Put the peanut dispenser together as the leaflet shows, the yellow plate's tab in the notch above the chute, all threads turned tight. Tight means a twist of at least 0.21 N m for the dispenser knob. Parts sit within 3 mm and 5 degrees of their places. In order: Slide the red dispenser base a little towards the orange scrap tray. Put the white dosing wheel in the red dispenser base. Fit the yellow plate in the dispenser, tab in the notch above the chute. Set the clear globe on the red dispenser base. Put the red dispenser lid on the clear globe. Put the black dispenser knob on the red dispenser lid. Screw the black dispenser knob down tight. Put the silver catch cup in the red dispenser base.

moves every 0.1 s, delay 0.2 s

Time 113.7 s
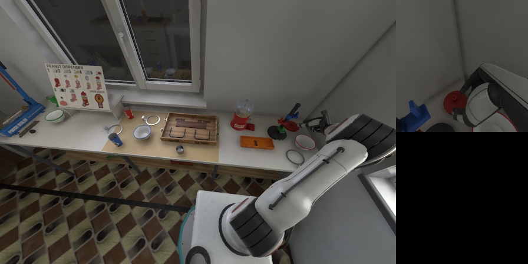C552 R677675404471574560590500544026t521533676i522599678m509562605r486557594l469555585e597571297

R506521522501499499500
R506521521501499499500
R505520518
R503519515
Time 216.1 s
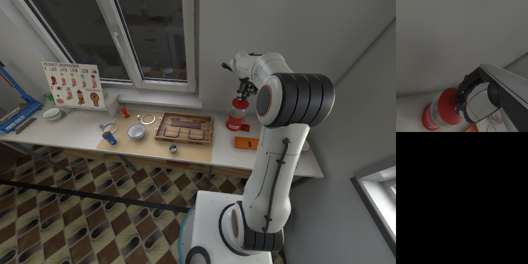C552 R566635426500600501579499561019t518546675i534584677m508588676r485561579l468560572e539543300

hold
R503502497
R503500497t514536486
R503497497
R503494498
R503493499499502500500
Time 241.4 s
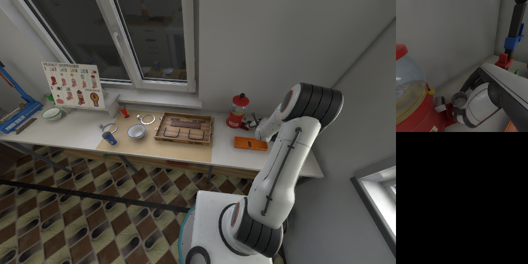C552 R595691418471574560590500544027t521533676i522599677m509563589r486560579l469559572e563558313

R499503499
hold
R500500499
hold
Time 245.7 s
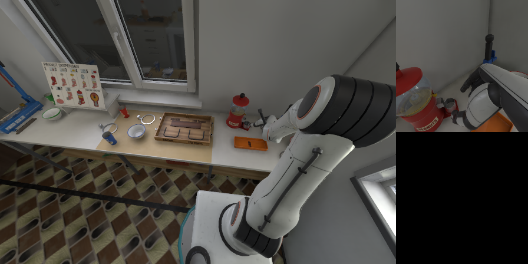C552 R592667399471575560590500543037t521526676i522607678m509562605r486557594l470555585e553539288

R499482489
R500492495
hold
R499500500
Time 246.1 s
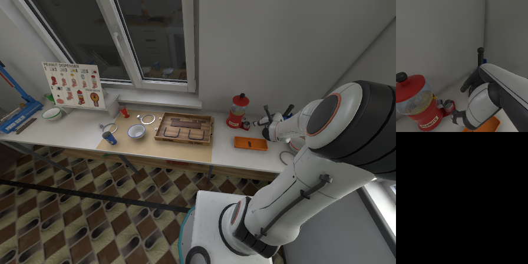C552 R592655392471575560590500544037t521526676i522607678m509562605r486557594l470555585e547534275

hold
hold
hold
hold
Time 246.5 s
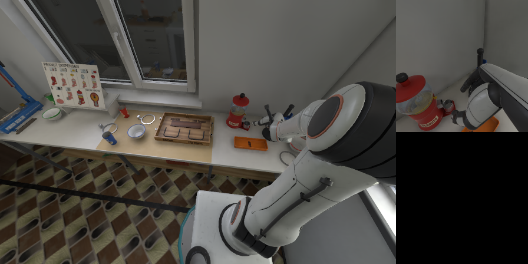C552 R592655392471575559590500544037t521526676i522607678m509562605r486557594l470555585e547534275

hold
hold
hold
hold
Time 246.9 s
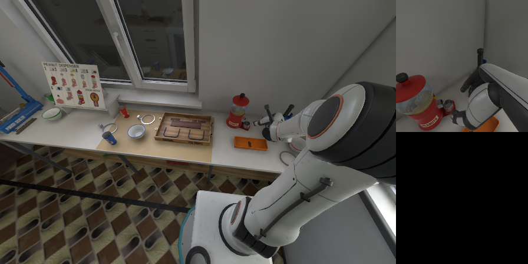C552 R592655392471575559590500544037t521526676i522607678m509562605r486557594l470555585e547534275

hold
hold
hold
hold
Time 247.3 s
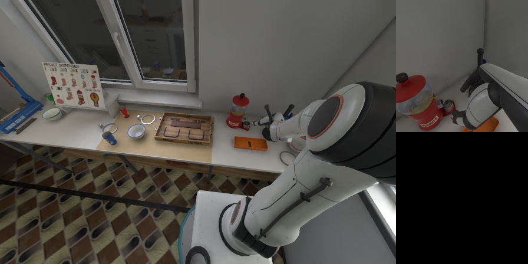C552 R592655392471575559590500544037t521526676i522607678m509562605r486557594l470555585e547534275

done
